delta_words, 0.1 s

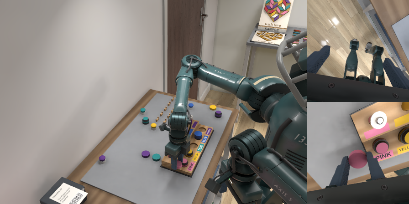R 73 831 792, 0 100 -1, 59 1 81, 35. L 188 626 443, 0 100 0, -27 0 96, 110. Base. Camera 913, -1 56 83, 100 3 0

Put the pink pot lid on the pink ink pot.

R right 24 away 34 tipaway 0 close 35 L right 0
